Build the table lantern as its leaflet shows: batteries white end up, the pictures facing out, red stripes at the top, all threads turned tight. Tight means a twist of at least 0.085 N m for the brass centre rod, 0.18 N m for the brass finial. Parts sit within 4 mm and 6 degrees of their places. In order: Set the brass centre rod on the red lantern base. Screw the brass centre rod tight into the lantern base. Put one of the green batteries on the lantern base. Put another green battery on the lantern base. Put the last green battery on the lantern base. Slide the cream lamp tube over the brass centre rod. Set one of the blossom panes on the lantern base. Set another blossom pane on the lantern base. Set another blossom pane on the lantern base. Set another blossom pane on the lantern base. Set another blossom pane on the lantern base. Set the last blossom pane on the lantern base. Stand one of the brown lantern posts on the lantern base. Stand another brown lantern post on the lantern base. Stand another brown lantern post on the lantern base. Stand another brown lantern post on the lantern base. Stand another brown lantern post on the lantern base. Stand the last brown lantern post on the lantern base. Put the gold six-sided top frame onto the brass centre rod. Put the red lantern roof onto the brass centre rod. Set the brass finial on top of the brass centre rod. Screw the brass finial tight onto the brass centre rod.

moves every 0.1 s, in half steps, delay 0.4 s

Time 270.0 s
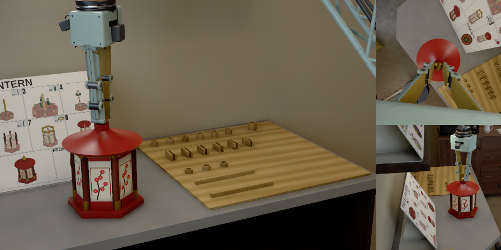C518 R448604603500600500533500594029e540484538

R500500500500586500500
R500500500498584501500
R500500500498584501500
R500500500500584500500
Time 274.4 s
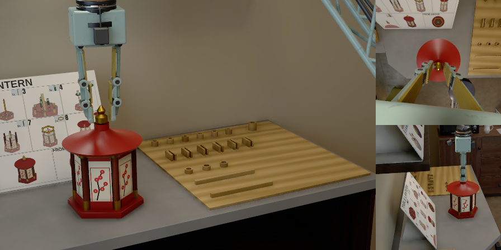C518 R448604604499600500590500543039e540484538

R499500498500414500500
R500500500500414500500
R500502500502414499500
R500500500502416499500
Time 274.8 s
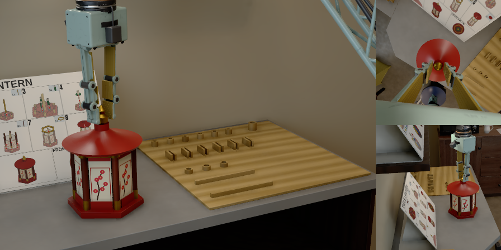C518 R448604603500600500548500588039e540484538

R500498500500416500500
R500500500500414500500
R500502500500414500500
R500500500500414500500
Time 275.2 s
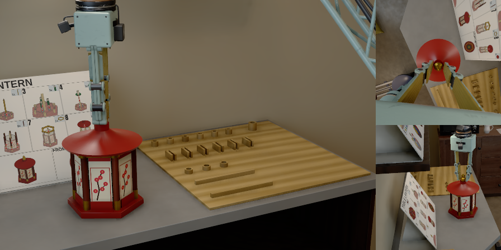C518 R448604603500600501488499599039e540484538

R500500500500414500500
R500500500500416500500
R500500500500416500500
R500500500502414499500
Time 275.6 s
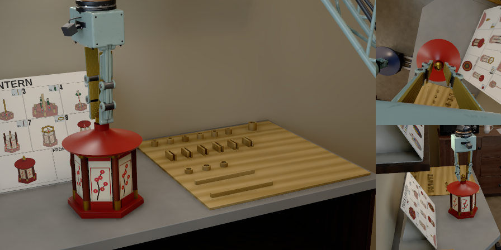C518 R448604603500600500438500578039e540484538

R500500500502414499500
R500500500500414500500
R501500502500414500500
R500500500500416500500
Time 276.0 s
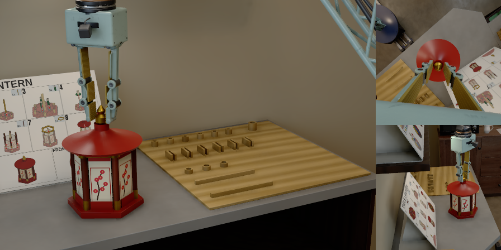C518 R448604603500600500404500527039e540484539

R499500498500414500500
R500500500500430500500
R500500500500464500500
R500500500500490500500
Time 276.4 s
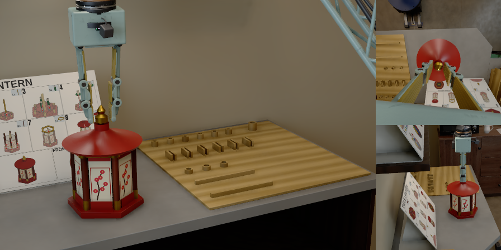C518 R448604603500600500409500459039e540484538

hold
hold
R500498500500502500461
hold
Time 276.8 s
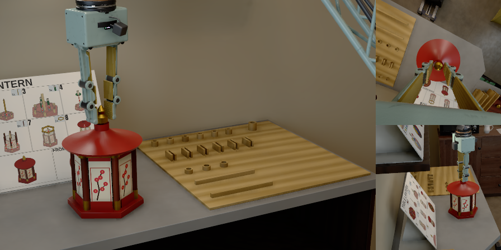C518 R448604603500600500427500432039e540484538

R500500500500500500500
hold
hold
hold
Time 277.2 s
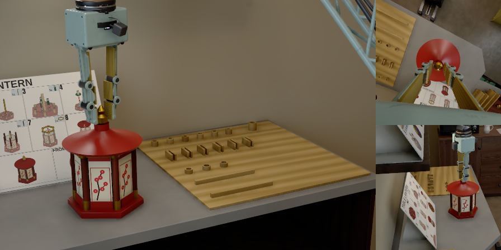C518 R448604603500600500427500432039e540484538

R500500500500516500500
R500502500500548500500
R500502500500574500500
R500502500500586500500
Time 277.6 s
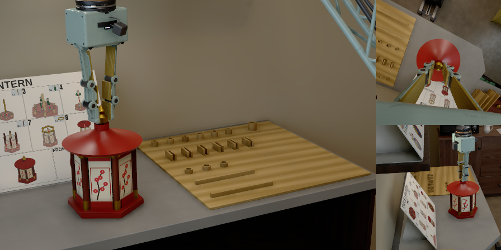C518 R448604603500600500427500432028e540484538

R500502500500586500500
R500500500500586500500
R500502500500586500500
R500502500500586500500
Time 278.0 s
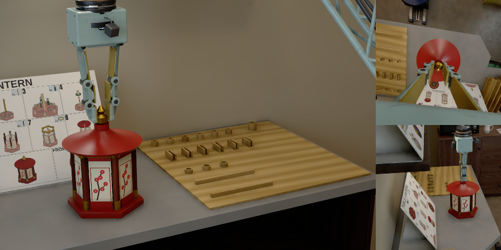C518 R448604603500600500407500464028e540484538

R500502500500586500500
R500500500500586500500
R500500500500586500500
R500500500500584500500
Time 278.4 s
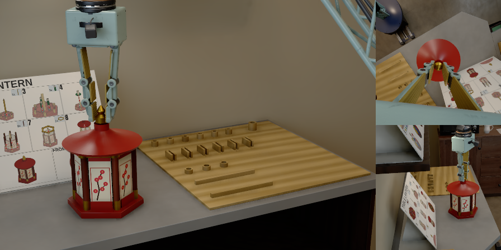C518 R448604603500600500406500533028e540484538

R500502500498584501500
R500500500498586501500
R500500500500586500500
R500500500500586500500
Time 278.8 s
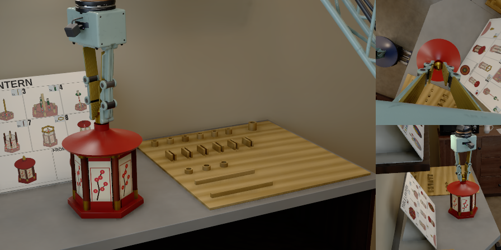C518 R448604603500600500437500578028e540484538

R500500500500586500500
R500500500500586500500
R500500500500586500500
R500502500501586502500
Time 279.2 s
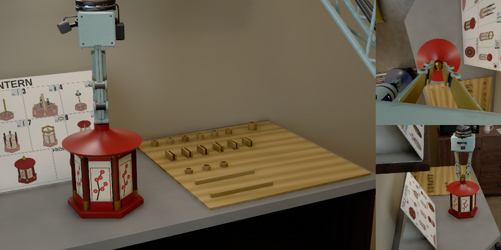C518 R448604603500600500494500600028e540484538

R500502500501586502500
R500500500500586500500
R500500500498586501500
R500500500498586501500
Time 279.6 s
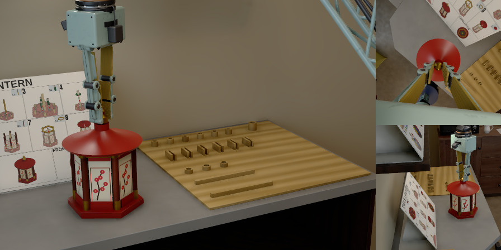C518 R448604603500600500560500580028e540484538

R500500500500586500500
R498500501500586500500
R500500500501584502500
R500500500501586502500
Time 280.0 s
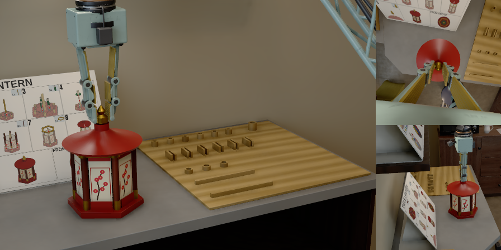C518 R448604603500600500596500529028e540484538

R500500500501586502500
R500500500501586502500
R500500500501586502500
R500500500501586502500
